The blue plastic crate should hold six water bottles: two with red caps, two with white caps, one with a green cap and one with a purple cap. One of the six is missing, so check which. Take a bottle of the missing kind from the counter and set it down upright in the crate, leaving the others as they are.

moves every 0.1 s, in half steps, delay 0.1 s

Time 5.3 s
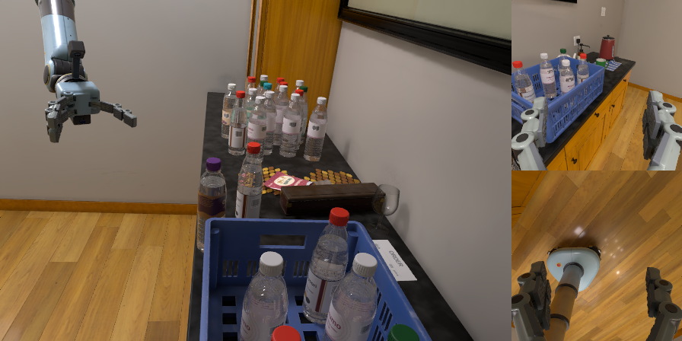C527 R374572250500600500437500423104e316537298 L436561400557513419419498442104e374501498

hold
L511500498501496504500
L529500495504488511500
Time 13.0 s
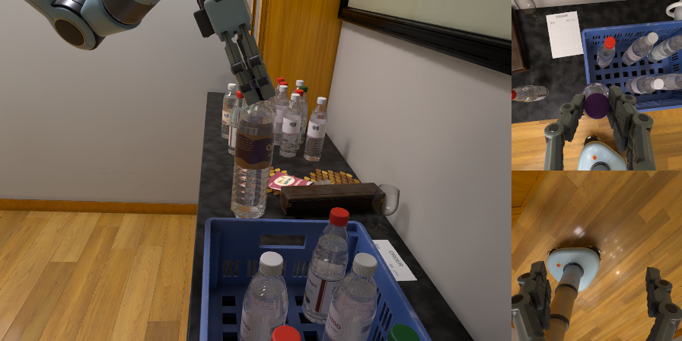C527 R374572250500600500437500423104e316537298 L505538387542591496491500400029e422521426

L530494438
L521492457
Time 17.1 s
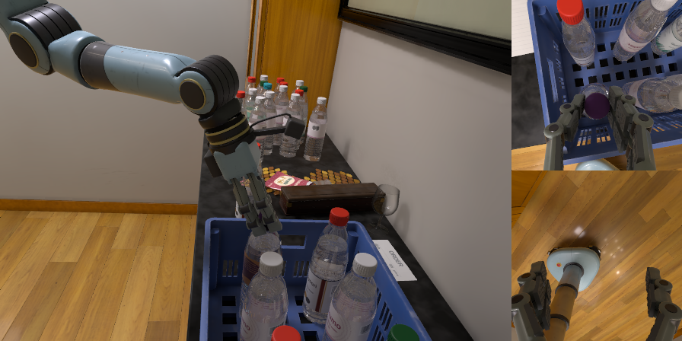C527 R374572250500600500437500423104e316537298 L510586375543590495488500401029e414529413

hold
hold
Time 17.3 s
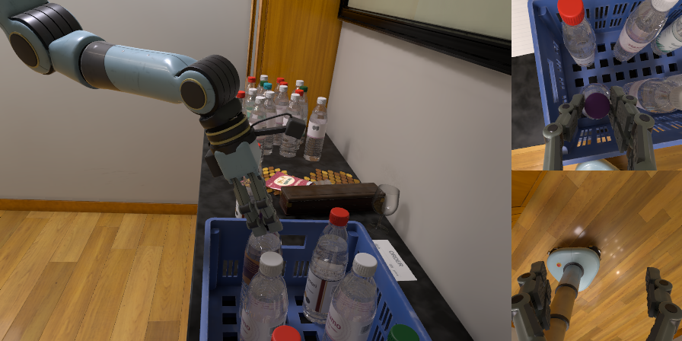C527 R374572250500600500437500423104e316537298 L510585375543590495488500401044e415528413

hold
hold
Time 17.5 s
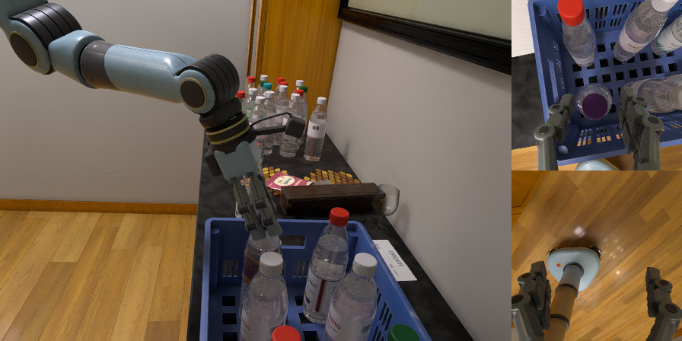C527 R374572250500600500437500423104e316537298 L510585375543590495488500401058e415529413

L498498500500500500506
L490484500
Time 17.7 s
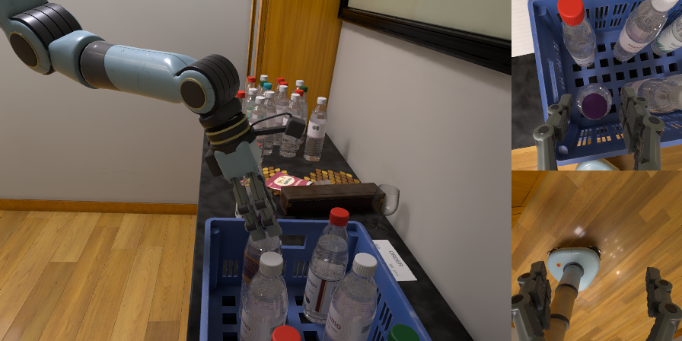C527 R374572250500600500437500423104e316537298 L510585375543590495488500401058e415529413

L481466503500500500513
L471438505
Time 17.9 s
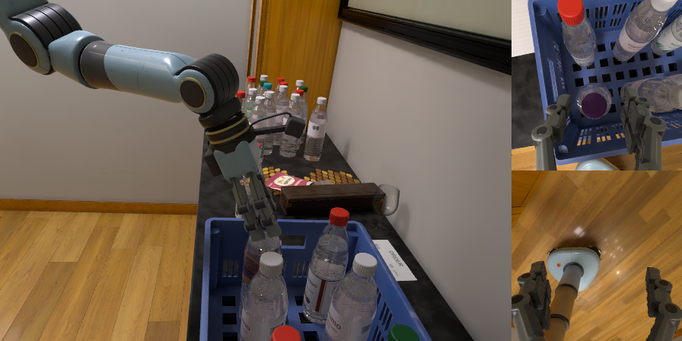C527 R374572250500600501437500423104e316537298 L509583375543590495488500401066e413530414

L461416506500500500520
L454404507
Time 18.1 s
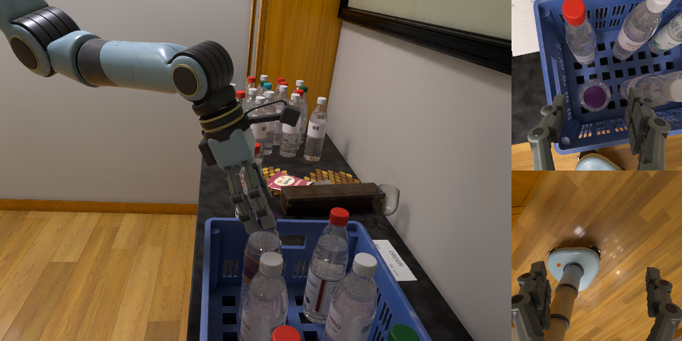C527 R374572250500600501437500423104e316537298 L507579375543590495488500401072e413531416

L454406507500500500526
L463422506
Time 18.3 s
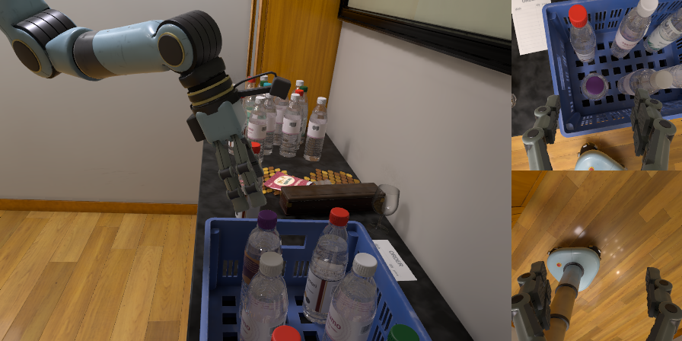C527 R374572250500600501437500423104e316537298 L501567376544590495488500401094e411532421

L471444503500498502500
L485468504
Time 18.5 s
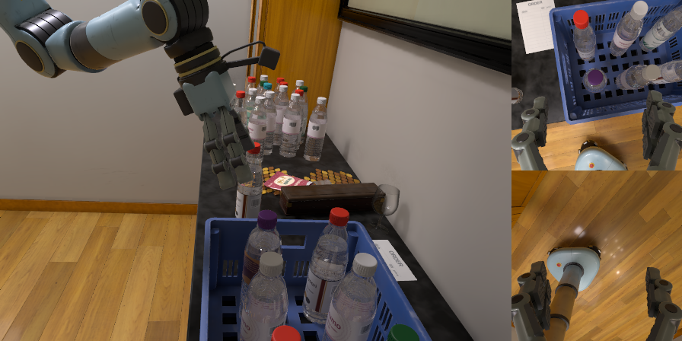C527 R374572250500600501437500423104e316537298 L497560376544590495488500401104e411532423

hold
L498498500
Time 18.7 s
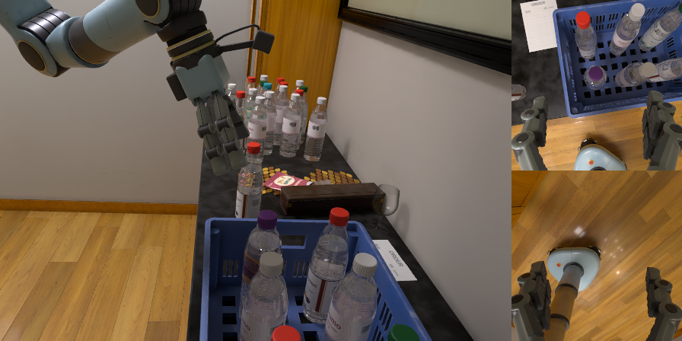C527 R374572250500600500437500423104e316537298 L496557376544590495489500401104e411532423

hold
hold
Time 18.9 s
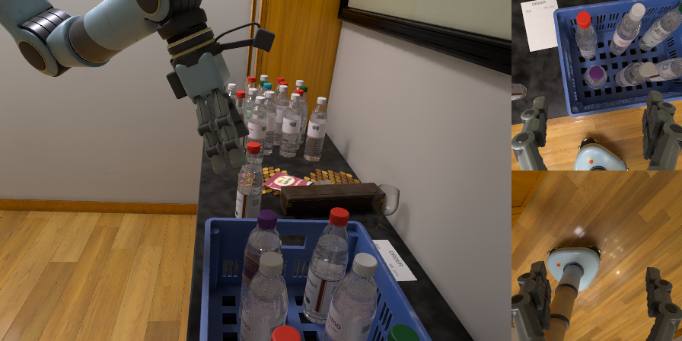C527 R374572250500600500437500423104e316537298 L496557376543590495489500401104e411532423

hold
hold
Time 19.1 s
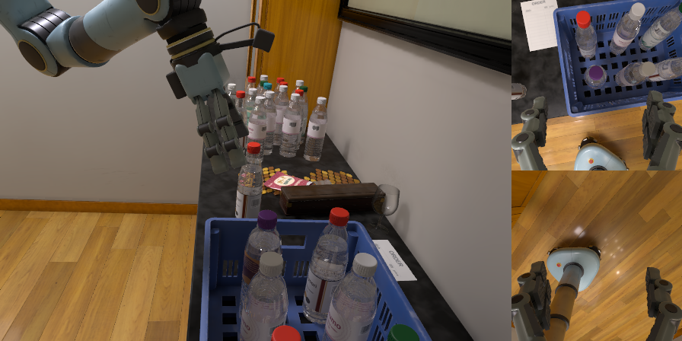C527 R374572250500600500437500423104e316537298 L496557376543590495489500401104e411532423

hold
hold
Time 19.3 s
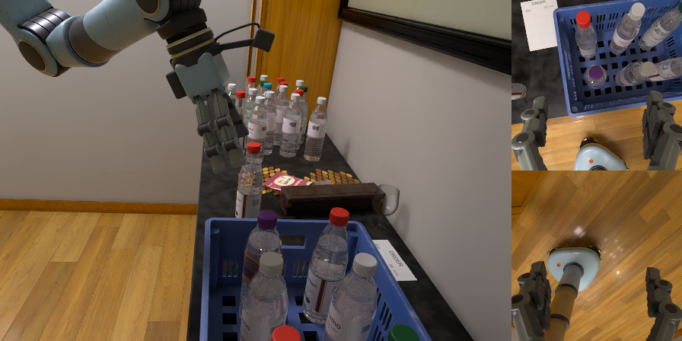C527 R374572250500600500437500423104e316537298 L496557376543590495489500401104e411532423

hold
hold
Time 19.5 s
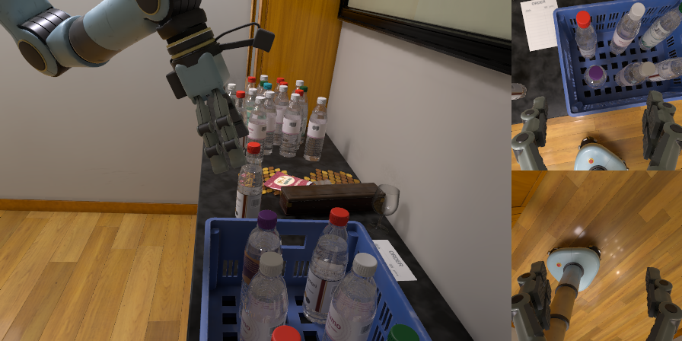C527 R374572250500600500437500423104e316537298 L496557376543590495489500401104e411532423

done
